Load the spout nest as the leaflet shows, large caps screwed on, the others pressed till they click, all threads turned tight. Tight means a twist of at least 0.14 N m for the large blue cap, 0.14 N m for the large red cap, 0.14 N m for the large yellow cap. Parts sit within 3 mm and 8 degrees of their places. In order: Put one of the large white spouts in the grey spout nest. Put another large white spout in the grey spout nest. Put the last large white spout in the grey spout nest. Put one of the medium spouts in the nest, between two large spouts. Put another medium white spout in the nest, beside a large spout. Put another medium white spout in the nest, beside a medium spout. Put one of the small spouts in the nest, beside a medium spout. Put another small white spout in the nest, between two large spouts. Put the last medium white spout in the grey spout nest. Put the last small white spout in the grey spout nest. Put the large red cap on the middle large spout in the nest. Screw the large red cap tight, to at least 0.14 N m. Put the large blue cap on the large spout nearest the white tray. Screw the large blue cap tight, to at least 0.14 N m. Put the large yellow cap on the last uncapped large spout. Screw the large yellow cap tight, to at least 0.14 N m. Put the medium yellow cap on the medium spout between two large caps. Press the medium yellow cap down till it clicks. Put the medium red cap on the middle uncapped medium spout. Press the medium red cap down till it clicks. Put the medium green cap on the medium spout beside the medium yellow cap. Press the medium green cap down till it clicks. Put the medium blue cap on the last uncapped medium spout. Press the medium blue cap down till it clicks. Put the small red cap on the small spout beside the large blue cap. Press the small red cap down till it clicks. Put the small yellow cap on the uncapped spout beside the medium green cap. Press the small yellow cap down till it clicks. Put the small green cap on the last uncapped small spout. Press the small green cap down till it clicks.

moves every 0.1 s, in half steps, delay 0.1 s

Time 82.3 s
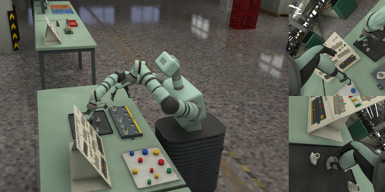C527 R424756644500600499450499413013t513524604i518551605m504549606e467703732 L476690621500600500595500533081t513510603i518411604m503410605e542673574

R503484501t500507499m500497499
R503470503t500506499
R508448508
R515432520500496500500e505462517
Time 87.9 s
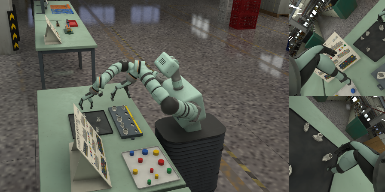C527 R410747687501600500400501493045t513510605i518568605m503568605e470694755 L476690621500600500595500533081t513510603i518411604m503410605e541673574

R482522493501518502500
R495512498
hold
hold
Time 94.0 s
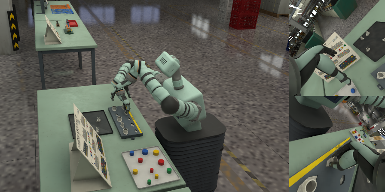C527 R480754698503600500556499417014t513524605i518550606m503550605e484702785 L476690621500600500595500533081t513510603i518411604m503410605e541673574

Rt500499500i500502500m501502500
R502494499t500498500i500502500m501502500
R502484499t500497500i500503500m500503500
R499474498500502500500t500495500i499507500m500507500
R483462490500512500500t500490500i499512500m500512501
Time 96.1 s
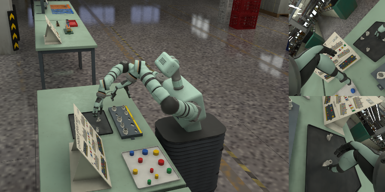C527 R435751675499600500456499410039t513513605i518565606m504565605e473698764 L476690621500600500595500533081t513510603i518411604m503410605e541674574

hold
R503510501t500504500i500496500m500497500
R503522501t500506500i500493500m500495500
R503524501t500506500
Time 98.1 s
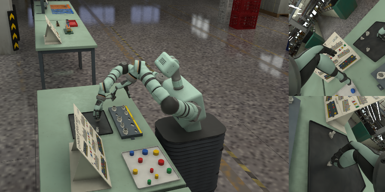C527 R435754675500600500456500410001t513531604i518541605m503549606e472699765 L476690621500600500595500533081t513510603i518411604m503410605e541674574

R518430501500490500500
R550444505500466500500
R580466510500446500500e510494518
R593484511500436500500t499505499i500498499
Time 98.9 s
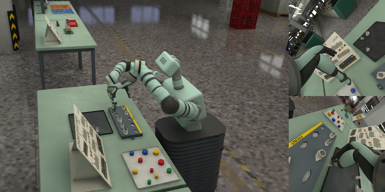C527 R466742679499600500528500404001t513531604i518540604m503549605e476698771 L476690621500600500595500533081t513510603i518411604m503410605e541673574

R595506510501434497500
R584518508501442497500
R568530508499454498500e488520481
R543532504499472498500
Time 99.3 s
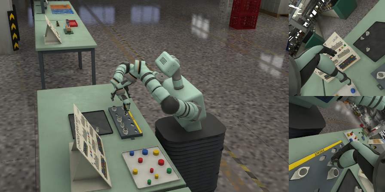C527 R484747681499600499566500425001t513531604i518540604m503549605e474701769 L476690621500600500595500533081t513510603i518411604m503410605e541673574

R518526501501488497500
R507512501
hold
R503498501
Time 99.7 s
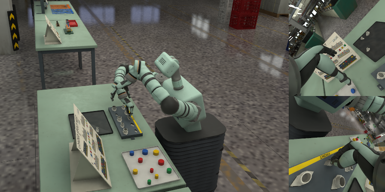C527 R486750681501600500570499428001t513531604i518540604m503549605e473704768 L476690621500600500595500533081t513510603i518411604m503410605e541674574

hold
hold
Rt499505499
R502498499
R500498500
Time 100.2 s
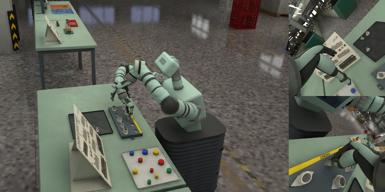C527 R486751681501600500570499428001t513531605i518540604m503549605e473704768 L476690621500600500595500533081t513510603i518411604m503410605e541674574

hold
hold
hold
R506500504497498499500
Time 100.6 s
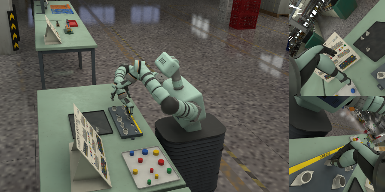C527 R486751681501600500570499428001t513531605i518540604m503549605e473704768 L476690621500600500595500533081t513510603i518411604m503410605e541674574

R509504507495496498500
R509508505497498497500
R506512504
R505512502499498498500
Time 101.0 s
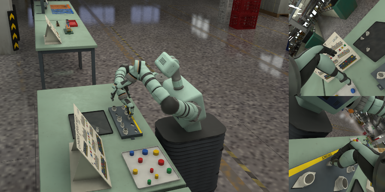C527 R487753682502600497571497429001t513531605i518540604m503549605e473705769 L476690621500600500595500533081t513510603i518411604m503410605e541674574

R504508500
R502504499500500500500
hold
hold
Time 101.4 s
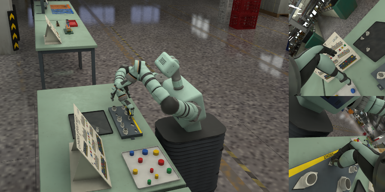C527 R487755682503600497571496430001t513531605i518540604m503549605e473707769 L476690621500600500595500533081t513510603i518411604m503410605e541674574

Rt499504499
Rt500501500i500499500m500499500
Rt500499500i500501500m500501500
R503494501t500499500i500502500m500502500
R503482501t500498500i500503500m500502500
R497468499500502500500t500497500i500503500m500503500
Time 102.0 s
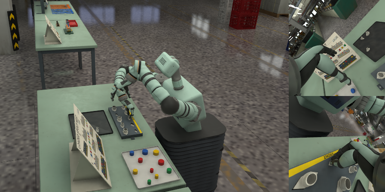C527 R487754682503600497571496430004t513529605i518541604m503551605e473706770 L476690621500600500595500533081t513510603i518411604m503410605e541674574

R470460486500514500500t500495500i500508500m500505500
R439456474501528502500t500490500i500515501m500510500
R413470463501542502500t500486500i500520501m500514500e493484477
R395486457501550502500i500516501m500510500e489490470
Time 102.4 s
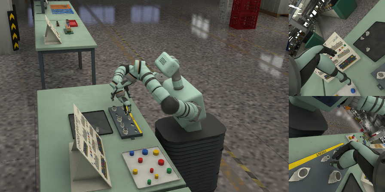C527 R478746678502600497560497420020t513522605i518552605m503558606e473702767 L476690621500600500595500533081t513510603i518411604m503410605e541674574

R388494456501552502500m500504500e486496462
R387496454501554502500t500498500
R387498452502554504500
R387498452502554504500
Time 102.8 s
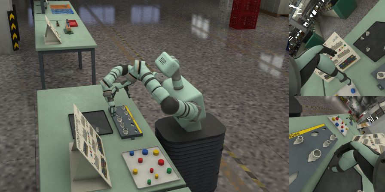C527 R452745668502600498524498403038t513514605i518564606m503565606e469701757 L476690621500600500595500533081t513510603i518411604m503410605e541673574

R387498454500554504500
R387498454500554504500e491492426
R387496452502554504500e492496408
R388496451502554506500e498504397
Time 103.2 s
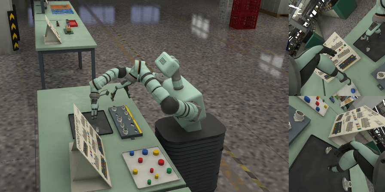C527 R426745658501600499484499401038t513514605i518564606m503565606e467700740 L476690621500600500595500533081t513510603i518411604m503410605e541673574

R402506452502548504500e506514389
R421512457500540504500
R454522474500526504500
R484524492
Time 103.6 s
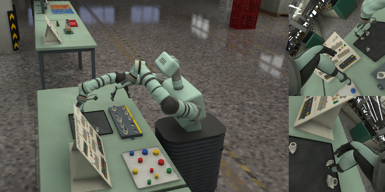C527 R406748648501600500453501412038t513514605i518564606m503565606e468704720 L476690620500600500595500533081t513510603i518411604m503410605e541673574

R498516501500504504500
hold
hold
hold
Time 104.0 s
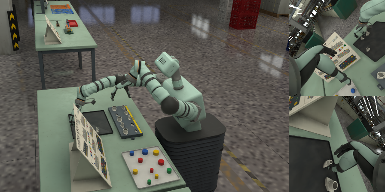C527 R405751648500600500450500413038t513514605i518564606m503565606e468705720 L476690621500600500595500533081t513510603i518411604m503410605e541673574

hold
hold
R506496504
R507496506
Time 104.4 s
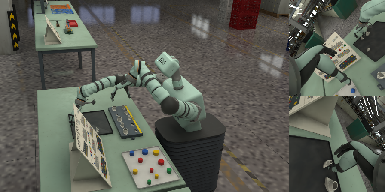C527 R405751648500600500450500413038t513514605i518564606m503565606e468705720 L476690620500600500595500533081t513510603i518411604m503410605e541673574

hold
hold
hold
R503510501t500507500i500494500m500494500
R501522502
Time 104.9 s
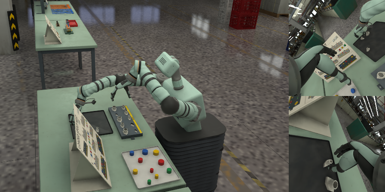C527 R405751648500600500450500413038t513514605i518564606m503564606e468706720 L476690621500600500595500533081t513510603i518411604m503410605e541673574

R502524504t500508500i500494500m500494500
R503520503t500507500i500494500m500494500
R503510503t500506500i500494500m500494500
Rt500506500i500493500m500494500
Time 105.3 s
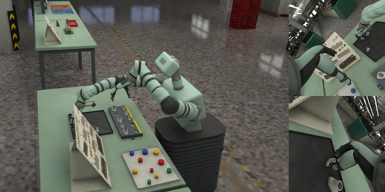C527 R405757648500600500450500413020t513523605i518556606m503556606e468708720 L476690621500600500595500533081t513510603i518411604m503410605e541673574

Rt500507499i500493499m500494499
Rt500507499i500493499m500494499
Rt500506500i500494500m500494500
Rt499500500
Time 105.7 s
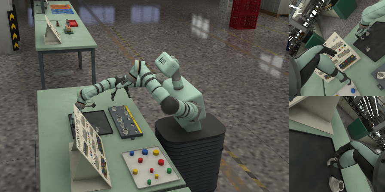C527 R405757648500600500450500413008t513529605i518549605m503550605e468708720 L476690621500600500595500533081t513510603i518411604m503410605e541673574

Rt500504498i500499499m501500499
R505498502t500507497i499498498
Ri499499499
Rt501508498i499496499m500496499
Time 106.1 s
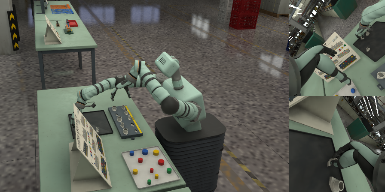C527 R405757648500600500450500413006t513531604i518548605m504550605e468708720 L476690621500600500595500533081t513510603i518411604m503410605e541673574

Rt501506499i500495499
R503494503
R503484503
R505470502
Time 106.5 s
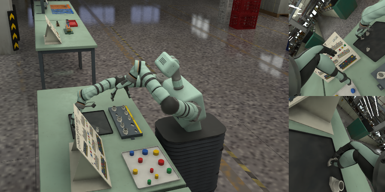C527 R405756648500600500450500413005t513530605i518547605m503549605e468708720 L476690621500600500595500533081t513510603i518411604m503410605e541673574

R509448507500496500500
R520430516500492500500
R550442537500480500500e493466566
R579464560499466498500e493472603
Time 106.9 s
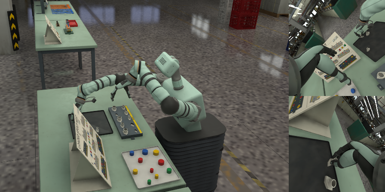C527 R408745650499600500455500411005t513530605i518547605m503549605e467701729 L476690620500600500595500533081t513510603i518411604m503410605e541673574

R591484572499460498500e501486610
R592494574499458498500
R593498572501458497500
R593498572501458497500
